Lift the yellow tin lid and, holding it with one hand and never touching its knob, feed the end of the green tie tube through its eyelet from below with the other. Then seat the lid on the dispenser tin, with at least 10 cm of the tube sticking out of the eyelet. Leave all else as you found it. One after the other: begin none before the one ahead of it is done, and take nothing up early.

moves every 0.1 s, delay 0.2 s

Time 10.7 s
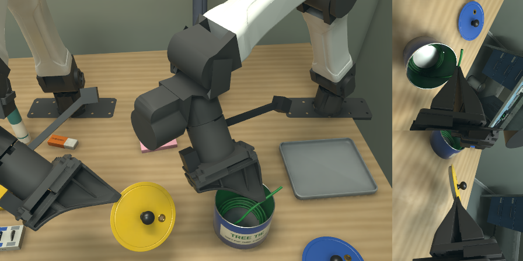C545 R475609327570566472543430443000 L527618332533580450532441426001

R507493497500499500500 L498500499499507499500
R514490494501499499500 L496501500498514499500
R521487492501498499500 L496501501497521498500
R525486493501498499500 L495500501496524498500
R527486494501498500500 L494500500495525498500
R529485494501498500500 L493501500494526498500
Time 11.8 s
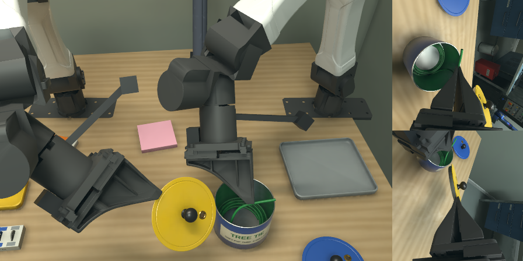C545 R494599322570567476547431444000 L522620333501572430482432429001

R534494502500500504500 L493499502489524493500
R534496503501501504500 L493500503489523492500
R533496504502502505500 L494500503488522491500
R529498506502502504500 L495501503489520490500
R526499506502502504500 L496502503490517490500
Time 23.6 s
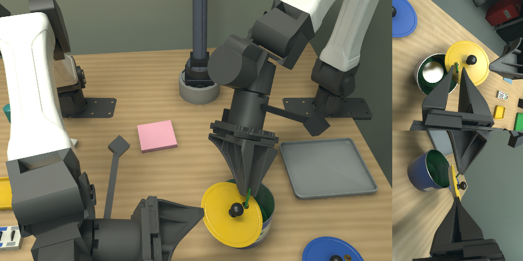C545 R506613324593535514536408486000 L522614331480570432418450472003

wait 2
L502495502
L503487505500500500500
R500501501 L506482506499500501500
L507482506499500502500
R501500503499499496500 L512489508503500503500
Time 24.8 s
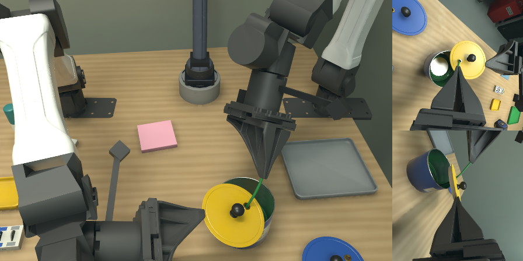C545 R507615326595528513529405492000 L531609337476575439420449468001

R502499512493498492500 L526504515510497507500
R502500512494498492500 L527504516509496507500
R502500513495499493500 L527504516509495507500
R503499513496499493500 L527505516509495508500
R503498513497500494500 L528505515508494508500
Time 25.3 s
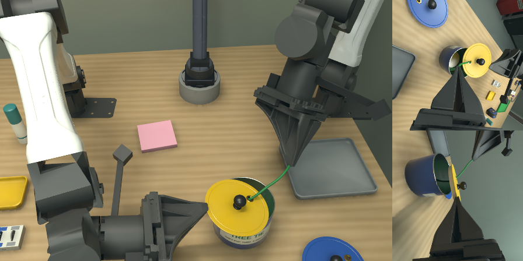C545 R508616330598518512518402502000 L541610342470580448427446459001

R503499512498501495500 L529505516508492508500
R503501512501501496500 L528504516507491508500
R503502511503501497500 L525503515506492507500
R502501510503501497500 L522504513505492506500
R502501508503502498500 L518504511505493505500
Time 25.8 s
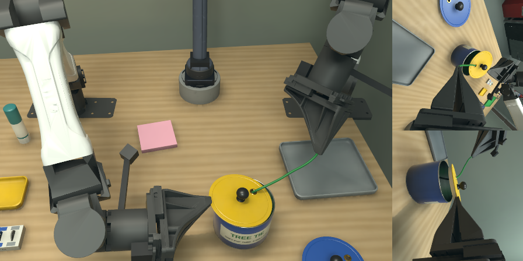C545 R510618336599511510510401504000 L555611350464582455441442444001

R501502505 L512503507
L506502504502498502500
hold
hold
R498504502499499498500 L500505501500500499500
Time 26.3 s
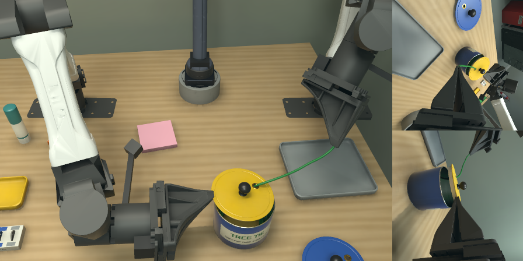C545 R510619338599508509508400501000 L561612353462581456448442437001

R495507502498499496500 L500509500
R496509503 L500512499
R498508501 L499512498501500499500
R501505501 L499511498
R503503501500500499500 L500510499
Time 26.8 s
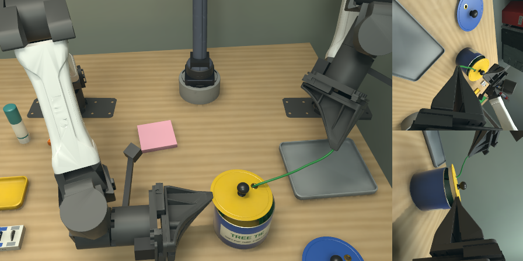C545 R509621339599505509505400503000 L561615352462581456448442437001

R503503500 L500511500500499499500
R504503501500500498500 L500511499
R503503503 L499511499
R501503504501499498500 L500510499
R500504504501499498500 L499510499
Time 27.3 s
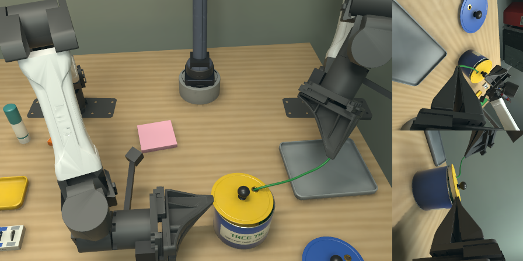C545 R511622339600503509503400503000 L560619352463582456448443437001

R500505504501498498500 L499511499
R501505503500498498500 L499511499
R501506502500499498500 L499510499
L499507499
hold
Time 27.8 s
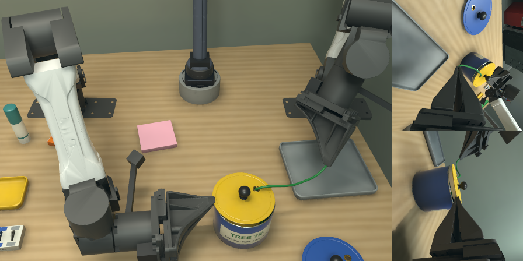C545 R511623339600500509500400503000 L560623351463582456448443437001

hold
hold
R502500501499499502500
R502495500499500503500
R502494500499500505500
R501494500498500505500
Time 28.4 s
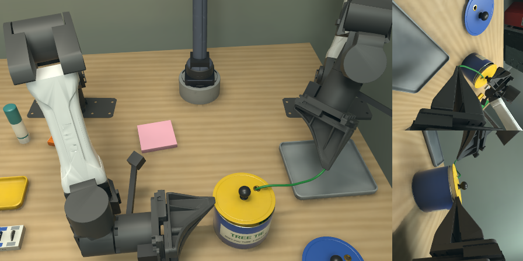C545 R511623339600500509500400503000 L559624351463582456448442437001

R501494500498500505500
R502494500498500504500
R502497500499500503500
R502500501500499501500
R502501501
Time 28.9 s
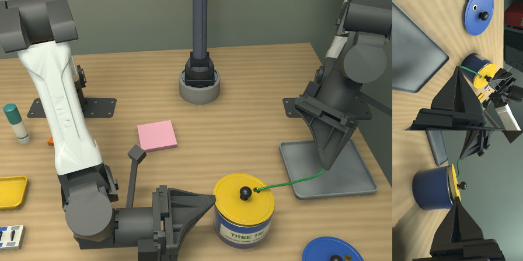C545 R512622339599508508508400503000 L559624351463582456448442437001

R502500501500499499500
R501502501500499498500
R500503501500499498500
R499504502501499497500
R499505503
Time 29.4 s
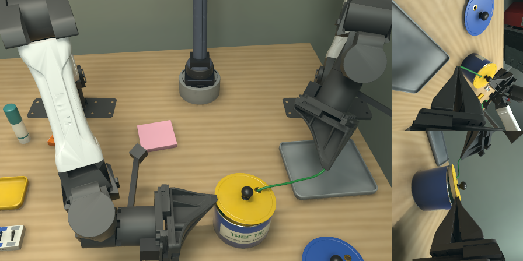C545 R512622339599507508507400503000 L559624351463582456448442437001

R499506503501499497500
R499505502
hold
hold
R499503502501499500500
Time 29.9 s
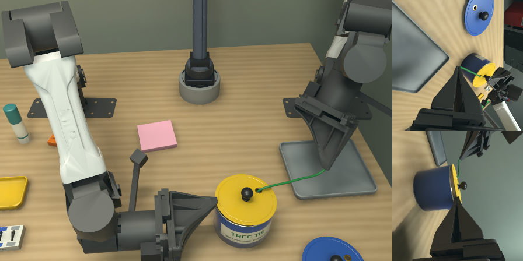C545 R512624339600504509503400503000 L559624351463582456448442437001

hold
hold
R499502501501499500510
R499502501501499500508
hold
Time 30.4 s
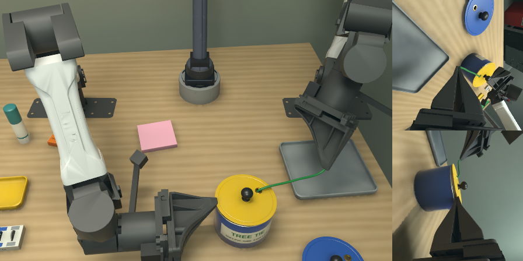C545 R512624339600503509503400503000 L559624351463582456448442437001

hold
R498506502
R496503502501500501500 L500503500500500499500
R494500501 L500503500500500499540
R491498500 L500503501501500499540
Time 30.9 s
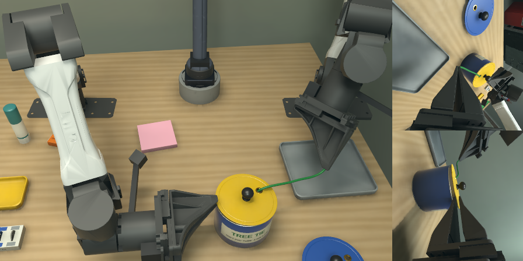C545 R511623339599503510502400504007 L559624351463582456448442437001

R486497498500501501500 L501501501501499499539
R477494495500506505500 L504493501500500499500
R469489492500511510538 L507482502499500500500
R466481491499514513500 L508472503
R467477491499514514500 L509468503
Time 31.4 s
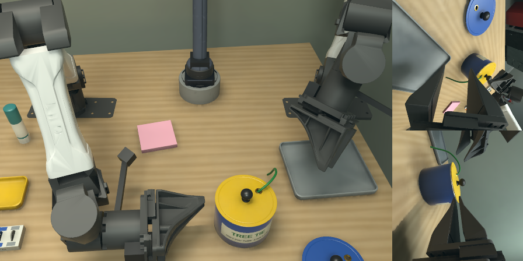C545 R503622337600509503509400502011 L560623351464582456447443437045

R467477493501514514500 L509469503501500500500
R468478494502513513500 L508472504
R477483495500509509500 L505481503
hold
hold
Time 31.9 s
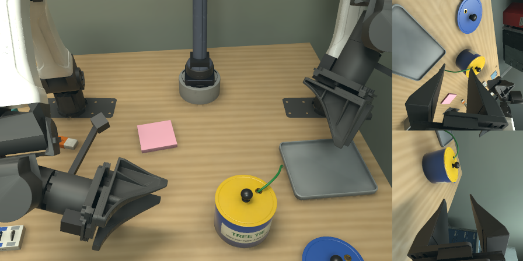C545 R488612334594530483530405496045 L564610353464582457447443437045

L500498500
hold
hold
hold
hold
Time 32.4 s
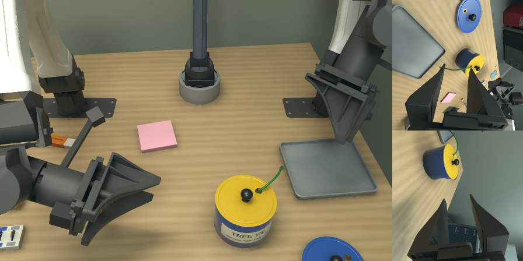C545 R488612334594531483530405496045 L564610353464583457447444437045

hold
hold
hold
hold
hold
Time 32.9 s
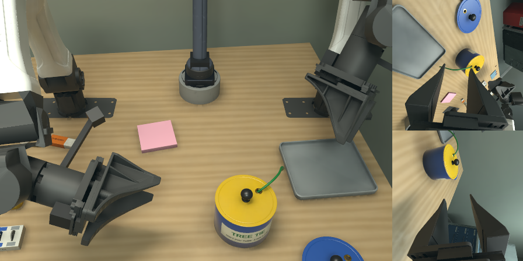C545 R488612334594531483530405496045 L564610353464583457447444437045

hold
hold
hold
hold
hold
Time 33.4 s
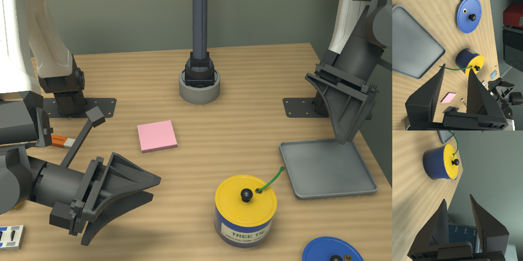C545 R488612334594531483530405496045 L564610353464583457447444437045

done
